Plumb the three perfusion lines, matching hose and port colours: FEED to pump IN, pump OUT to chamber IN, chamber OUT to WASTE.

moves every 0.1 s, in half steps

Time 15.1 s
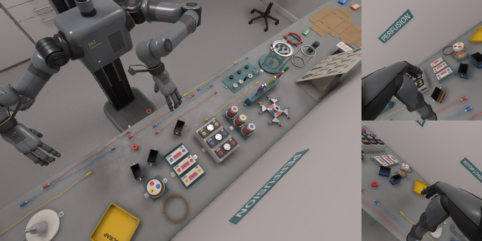C566 R384670291500600501570500428096t517487622i529606624m506607625r482607621e324687352 L496667348499600500431500572096t517513622i529394623m506393625r482393621e524634442

hold
hold
L498504502500500504500
L496508504499502510500
L494514506499502516500
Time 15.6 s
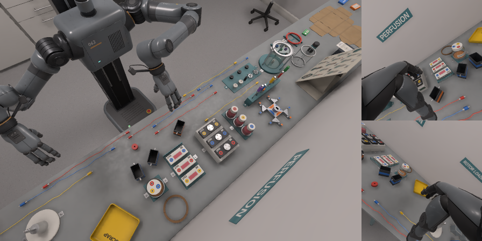C566 R384670291501600501570500428096t517487622i529606624m506607625r482607621e324687352 L495667348496600499431498573096t517513622i529394623m506393625r482393621e525635443

L492518508499502522500e507510520
L490520507498502528500e508512527
L487520509498500534500e508522527
L485518511496498540500e510528535
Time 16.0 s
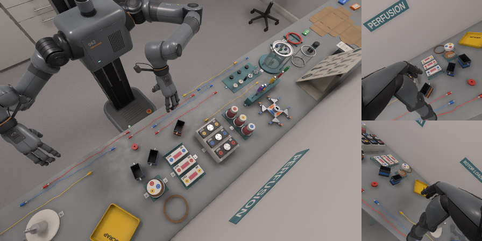C566 R384670291501600501570500428096t517487622i529606624m506607625r482607621e324687352 L492672350475597499434484573096t517513622i529394623m506393625r482393621e527638448

L485516511493498546500e509526543
L487510511491494552500e507528545
L491500510487490557500e507532555
L500490506484484561500e504532558
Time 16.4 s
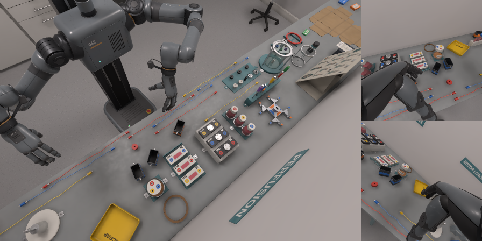C566 R384670291501600501570500428096t517487622i529606624m506607625r482607621e324687352 L488673351441580490441465572096t517513622i529394623m506393625r482393621e528644458

L510480503482478563500e502526560
L524470497480472567500e498524560
L541456492478462571500e494528564
L557444487475454577500e493522558
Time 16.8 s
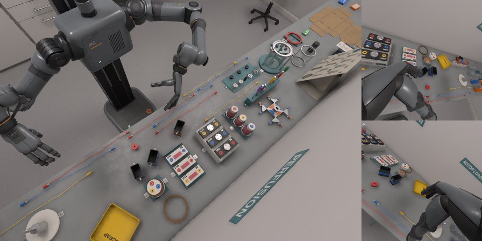C566 R384670291501600501570500428096t517487622i529606624m506607625r482607621e324687352 L493664350415539465448447567096t517513622i529394623m506393625r482393621e528650471

L571434482475446583500e491520552
L586422475476438591500e492518538
L590414469478436603500e492518526
L590420467481440611500e498516506
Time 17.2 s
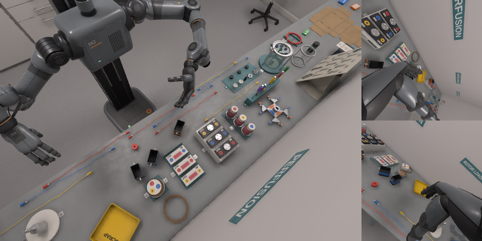C566 R384670291500600501570500428096t517487622i529606624m506607625r482607621e324687352 L512645344435474428466426558096t517513622i529394623m506393625r482393621e527654480

L584430469483444619500
L574444470484450627500
L562464474484456633500
L547490479486462635500
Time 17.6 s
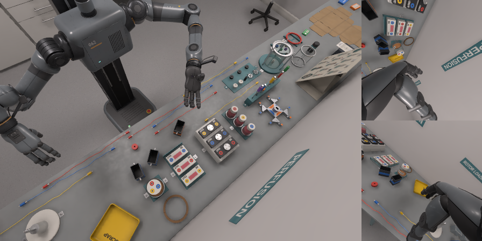C566 R384670291500600501570500428096t517487622i529606624m506607625r482607621e324687351 L532632337512439422519424563096t517513622i529394623m506393625r482393621e527658476

L533514484490466634500e502514460
L525536489492466632500e502506462
L518552499494466628500e502502468
L515564513497464622500e503492484
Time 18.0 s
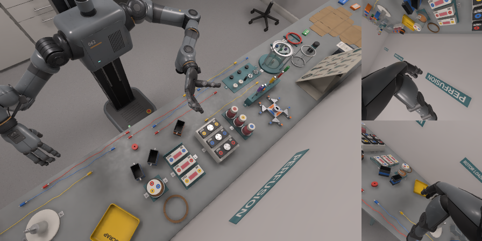C566 R384670291500600501570500428096t517487622i529606624m506607625r482607621e324687352 L541641335576483437557471577096t517513622i529394623m506393625r482393621e527660469

L516566527499460616500e502488492
L520564539501458610500e502482502
L523556551500454604500e503470518
L526546562500452596500e502464526
